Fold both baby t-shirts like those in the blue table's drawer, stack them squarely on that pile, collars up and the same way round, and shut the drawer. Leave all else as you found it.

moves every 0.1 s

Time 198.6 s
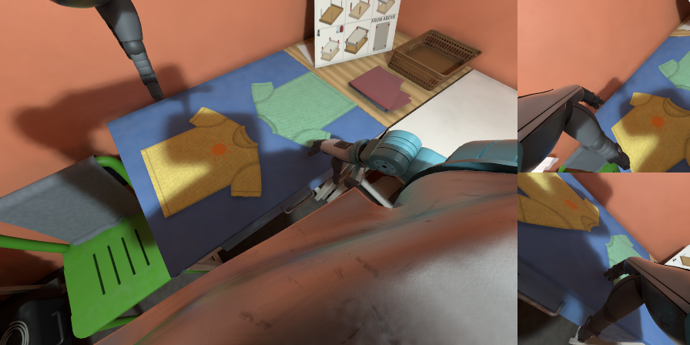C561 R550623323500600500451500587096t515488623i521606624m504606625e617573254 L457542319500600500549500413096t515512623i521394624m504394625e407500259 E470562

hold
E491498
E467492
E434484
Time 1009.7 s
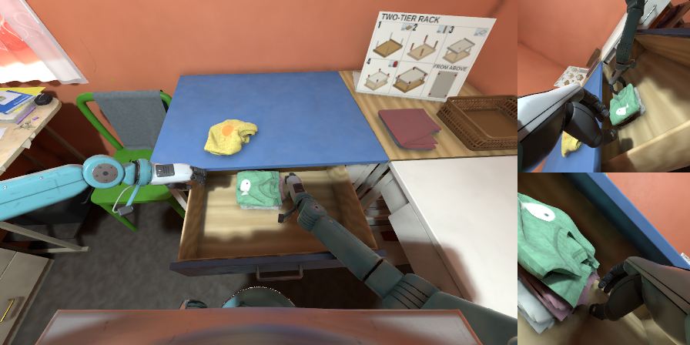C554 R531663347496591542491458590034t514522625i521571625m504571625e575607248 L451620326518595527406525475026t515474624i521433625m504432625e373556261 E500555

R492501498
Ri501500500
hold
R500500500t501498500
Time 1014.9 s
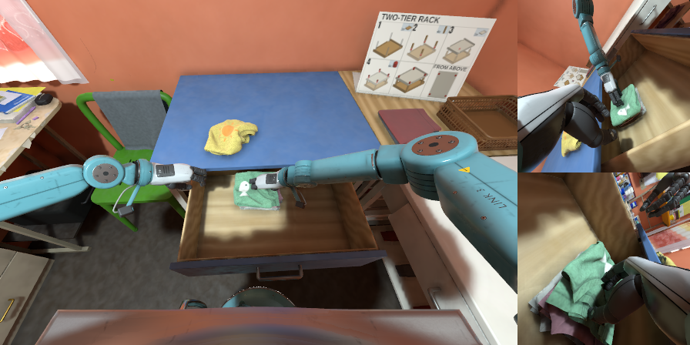C554 R506655343496594535401493508049t515516625i521582625m504578625e577562299 L452620326518595527406525475026t515474624i521433625m504432625e373556261 E500555

R509502501i500494500
R509502501i500494500
R509501500i500494500
R507496500i500494500
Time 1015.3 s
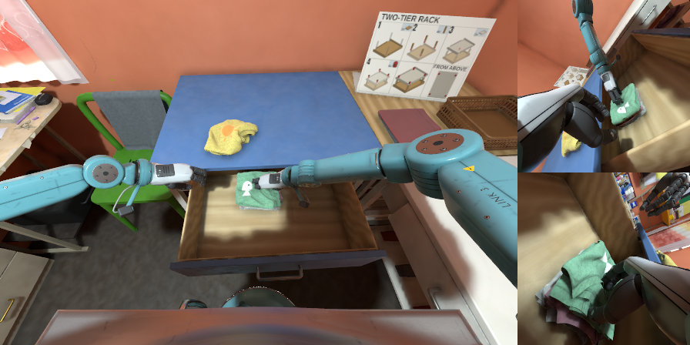C554 R509655344496594535401493508048t515516624i521580626m504578625e579561299 L452620326518595527406525475026t515474624i521433625m504432625e373556261 E500555

R504489500
R501484500
R501482499i500500499
R511481494499503501500i500503500
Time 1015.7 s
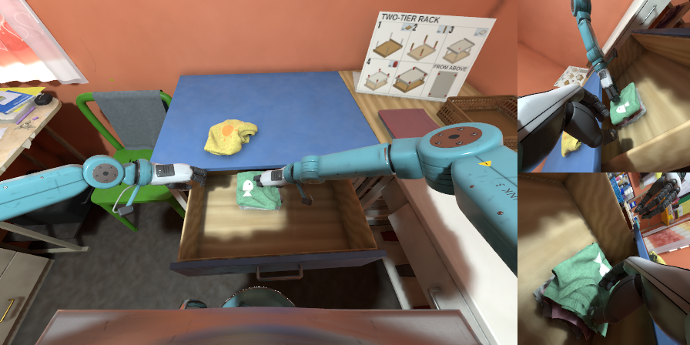C554 R510649343497594535401494509045t515516625i521574625m504578625e582557299 L452620326518595527406525475026t515474624i521433625m504432625e373556261 E500555

R521480488498506502500
R527479485498508503500
R527478485498508503500i500501500
R527479485498508503500
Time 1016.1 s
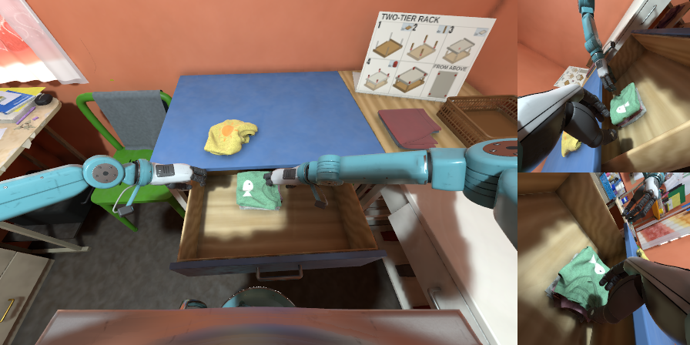C554 R520640338497594533402491519047t515516625i521577625m504578625e599558291 L451620326518595527406525475026t515474624i521433625m504432625e373556261 E500555

R527479485498508503500
R528480484498509503500
R528479484498509503500t500502500i500498500m500498500
R526480485498509504500t500505500i500497500
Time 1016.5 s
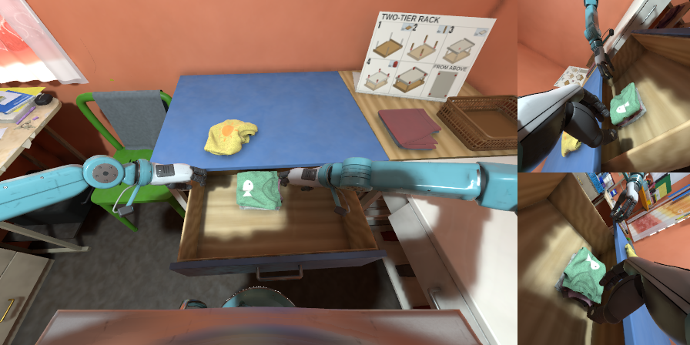C554 R532631331497595531406487531046t515516625i521577625m504578625e613557279 L451620326518595527406525475026t515474624i521433625m504432625e373556261 E500555

R525480486497510505500t500502500i500498500m500498500
R525481486497510505500
R525480486497510505500
R525480485497510505500
